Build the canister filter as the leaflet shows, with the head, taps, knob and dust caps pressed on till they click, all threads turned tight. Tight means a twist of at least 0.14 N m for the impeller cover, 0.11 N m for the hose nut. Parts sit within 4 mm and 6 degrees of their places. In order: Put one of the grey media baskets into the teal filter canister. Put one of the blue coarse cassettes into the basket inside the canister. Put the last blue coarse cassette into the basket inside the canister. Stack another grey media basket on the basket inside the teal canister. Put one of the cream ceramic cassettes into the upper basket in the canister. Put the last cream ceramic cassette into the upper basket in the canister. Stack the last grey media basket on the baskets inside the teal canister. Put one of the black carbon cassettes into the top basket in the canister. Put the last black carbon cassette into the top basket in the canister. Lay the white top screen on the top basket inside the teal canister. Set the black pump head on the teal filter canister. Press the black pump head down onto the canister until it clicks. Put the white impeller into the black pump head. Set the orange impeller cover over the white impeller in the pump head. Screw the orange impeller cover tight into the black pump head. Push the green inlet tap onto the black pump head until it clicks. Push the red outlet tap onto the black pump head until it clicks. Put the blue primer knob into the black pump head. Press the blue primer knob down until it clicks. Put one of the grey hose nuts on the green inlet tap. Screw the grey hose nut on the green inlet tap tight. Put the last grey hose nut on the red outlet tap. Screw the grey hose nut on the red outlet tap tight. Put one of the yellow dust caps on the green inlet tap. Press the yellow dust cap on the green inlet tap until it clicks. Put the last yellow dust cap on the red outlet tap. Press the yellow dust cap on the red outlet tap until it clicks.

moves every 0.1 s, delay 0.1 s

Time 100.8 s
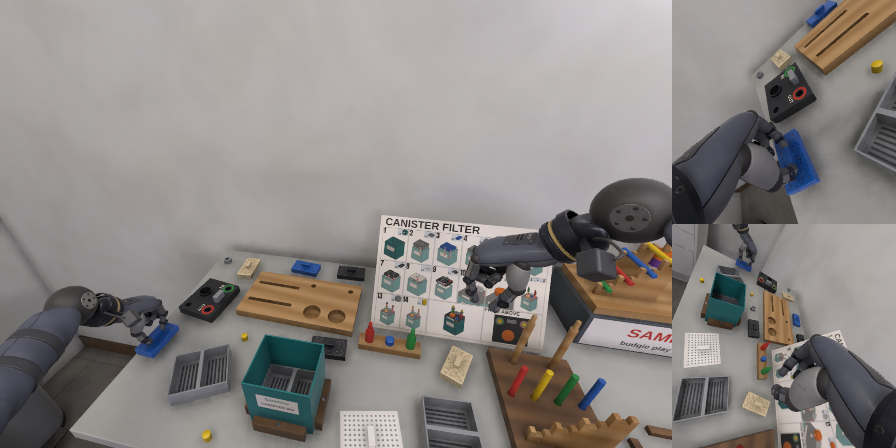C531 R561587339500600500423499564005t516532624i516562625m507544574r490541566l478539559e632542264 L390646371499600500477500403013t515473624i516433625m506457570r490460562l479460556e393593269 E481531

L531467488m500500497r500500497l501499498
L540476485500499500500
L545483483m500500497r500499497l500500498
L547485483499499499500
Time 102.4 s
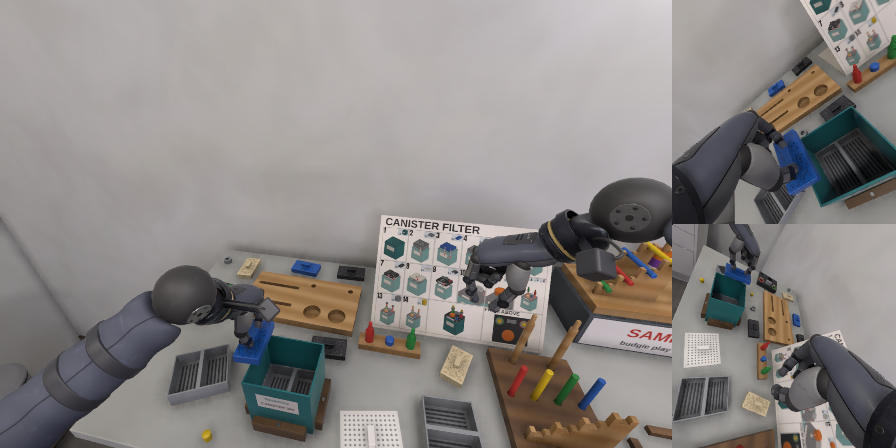C531 R561587339500600500423499564005t516532624i516562625m507544574r490541566l478539559e632542265 L466613343499600500482500402014t516473624i515433625m506455563r490457556l478459551e403596276 E481531

L541493484
L534501487500499500500
L520512492
L507519497
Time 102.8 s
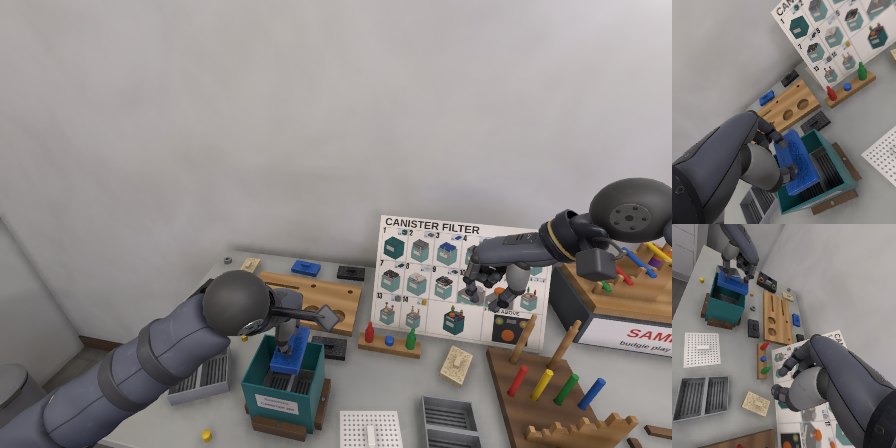C531 R561587339500600500423499564005t516532624i516562625m507544574r490541566l478539559e632542265 L483612337499600500483500402014t516473624i515433625m506455563r490457556l478459551e412597281 E481531

L500514499
hold
hold
hold
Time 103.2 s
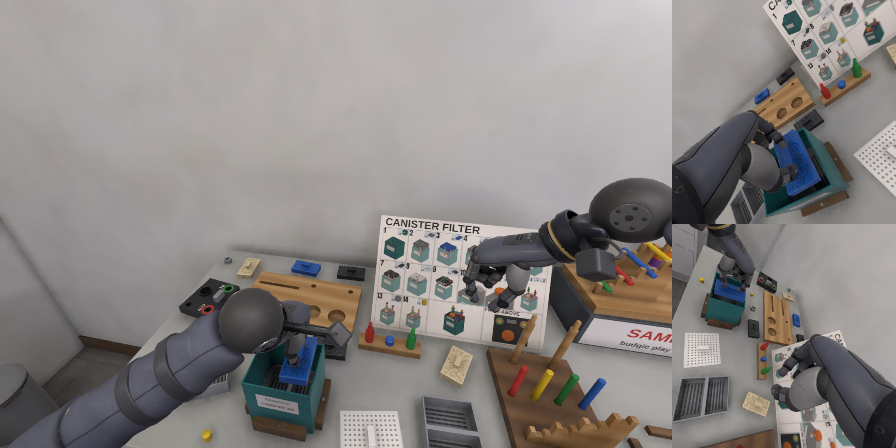C531 R561587339500600500423499564005t516532624i516562625m507544574r490541566l478539559e632542265 L483617337499600500483500401014t516473624i515433625m506455563r490457556l478459551e412599280 E481531

hold
hold
L500505500500501499500
L500510500500502498500t499489498
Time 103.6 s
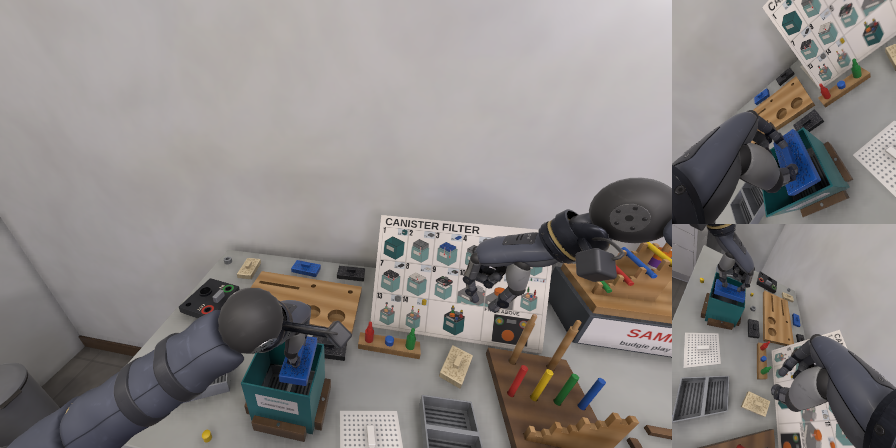C531 R561587339500600500423499564005t516532624i516562625m507544574r490541566l478539559e632542265 L483617337499600500483500402014t516473624i515433625m506455563r490457556l478459551e412600279 E481531

L499510500500502499500
L499507500
L500508500
L500513500
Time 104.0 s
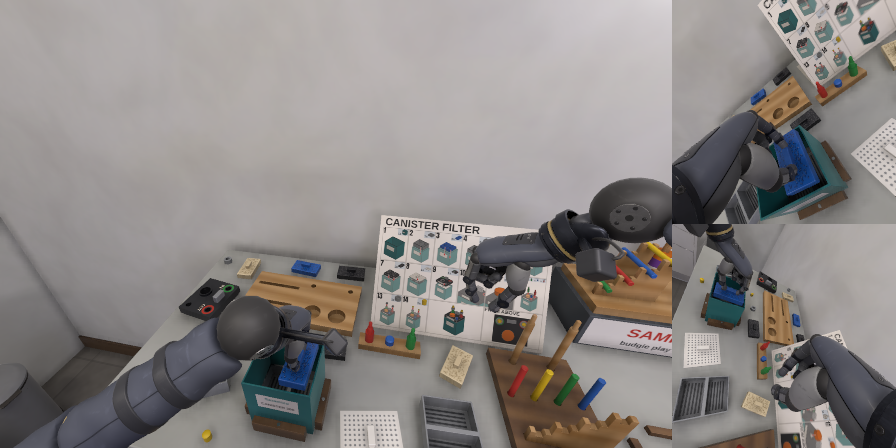C531 R561587339500600500423499564005t516532624i516562625m507544574r490541566l478539559e632542265 L483621337501600500480500402014t514473624i515433625m506455563r490457556l478459551e411602278 E481531

L500524500
L500534500e497512488
L500538500e497513487
L499536500e498513488
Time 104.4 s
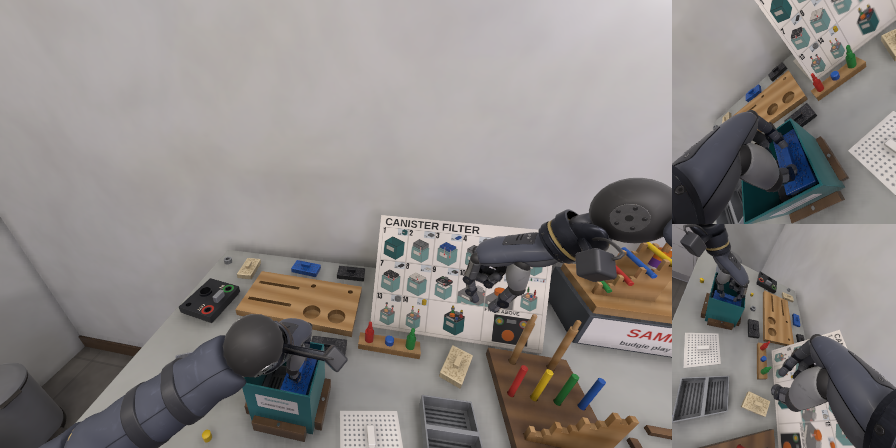C531 R561587339500600500423499564005t516532624i516562625m507544574r490541566l478539559e632542265 L484633337500600500480500402014t514473624i515433625m506455563r490457556l478459551e410607273 E481531

L500524499t502489497
L500512500
L500508500
L500511500
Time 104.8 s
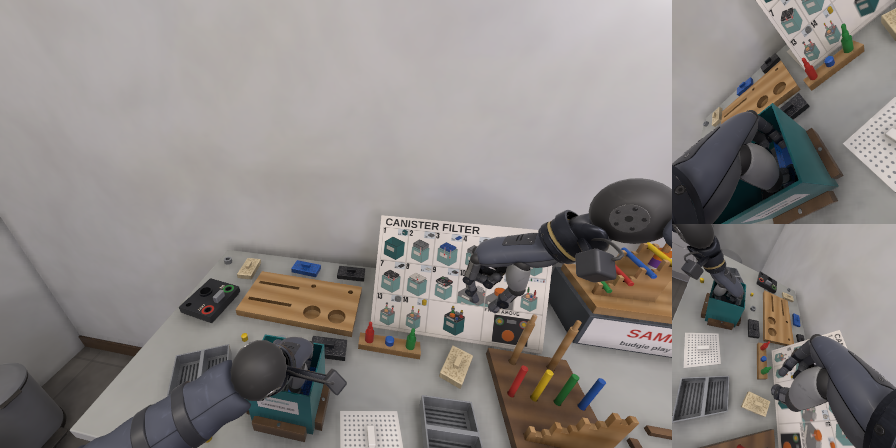C531 R561587339500600500423499564005t516532624i516562625m507544574r490541566l478539559e632542265 L483642337501600500480500402014t515473624i515433625m506455563r490457556l478459551e410610271 E481531

L500516500
L500520500
L500515499
L500508499
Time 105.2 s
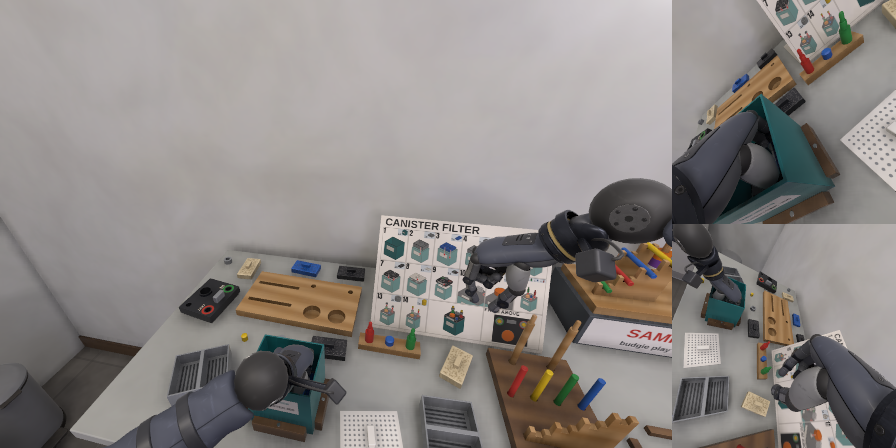C531 R561587339500600500423499564005t516532624i516562625m507544574r490541566l478539559e632542265 L484649337500600500480500402014t515473624i515433625m506455563r490457556l478459551e411613268 E481531

L500503500
hold
hold
hold
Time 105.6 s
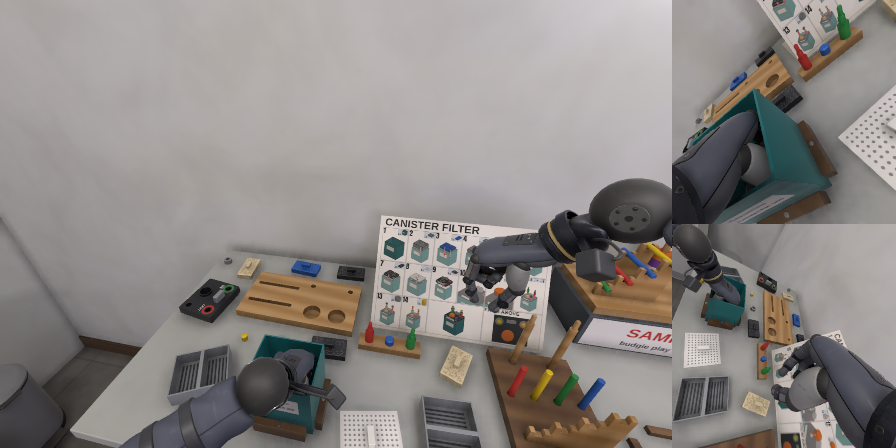C531 R561587339500600500423499564005t516532624i516562625m507544574r490541566l478539559e632542265 L484650337501600500480500402015t515474624i515432625m506455563r490457556l478459551e411613268 E481531

Lt501495499i501505499
Lt500499500i500499500
Lt500501500i500498500
L499499500t500503500i500497500
L499489500t500504500i500497500
L500475500
L501462500i500498500m500501504r500502504l500501502
L501454500t500502500m500502507r500501504l500502505e498481516
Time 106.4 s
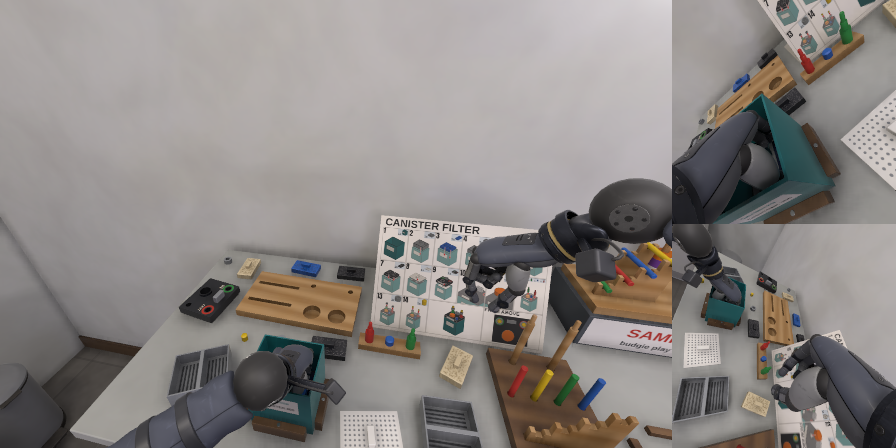C531 R561587339500600500423499564005t516532624i516562625m507544574r490541566l478539559e632542265 L484643337501600500480500402021t515478624i515429625m506455563r490457556l478459551e411610271 E481531

L500450500i500499500m500502507r500502507e498478518
L497451500m500500506e498478516
L485457499m500500505r500500503l500500502
L471465497m500500502r500500502
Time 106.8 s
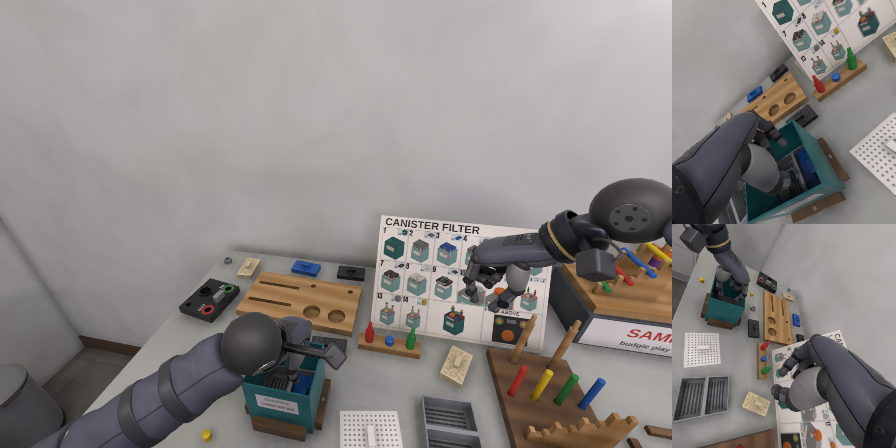C531 R561587339499600500423499564005t516532624i516562625m507544574r490541566l478539559e632542265 L482622337501600501480501402022t515479624i515428625m506457571r490459563l478461556e409601277 E481531

L458477496m500500502r500500502l501500502
L452485496
L449488496r500500502l501500502
L450488496500501500500
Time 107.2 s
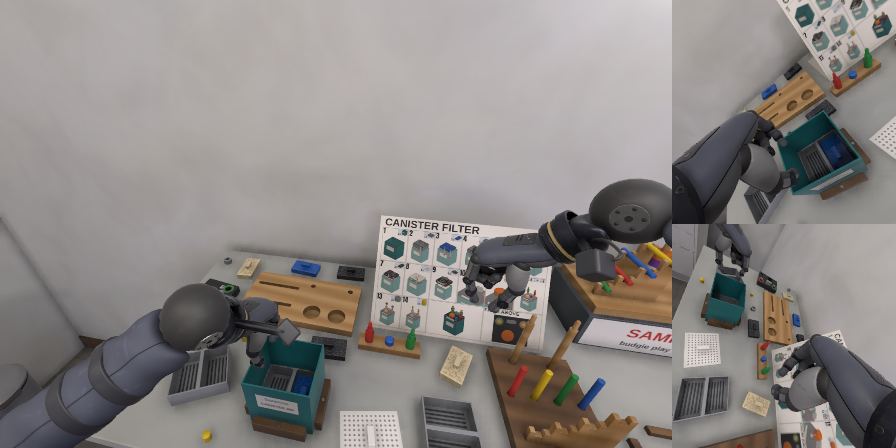C531 R561587339499600500423499564005t516532624i516562625m507544574r490541566l478539559e632542265 L464612335501600501480501402022t515479624i515428625m506457574r490459565l479461558e395597269 E481531

L451489494
L451488491
L452488487
L454488483
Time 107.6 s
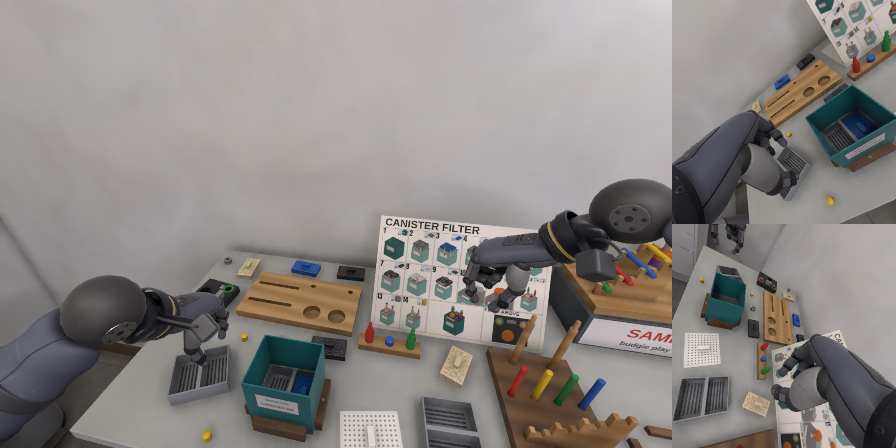C531 R561587339499600500423499564005t516532624i516562625m507544574r490541566l478539559e632542265 L442607332501600501480501402022t515479624i515427625m506457574r490459566l479461559e382593256 E481531

L456487478e473485463
L457487474
L459487471
L461487469499501500500
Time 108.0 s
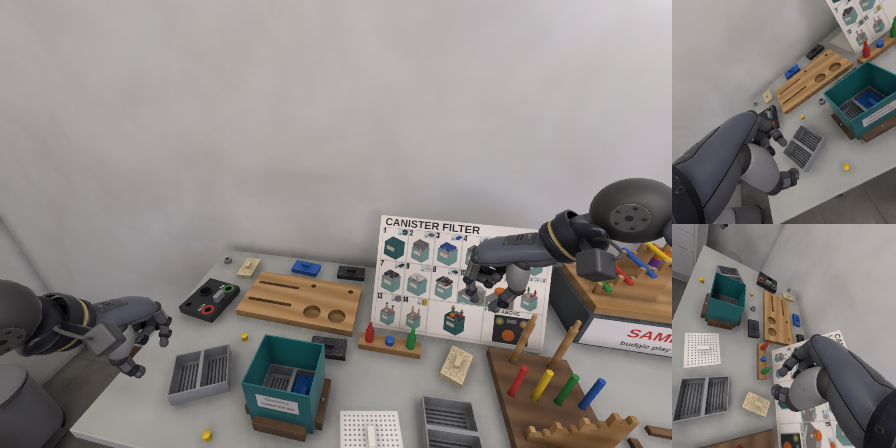C531 R561587339499600500423499564005t516532624i516562625m507544574r490541566l478539559e632542265 L423601322501600501480501402022t515479624i515427625m506457574r490459566l479461559e371586238 E481531

L463487467
L465488465
L466488464
L467488462
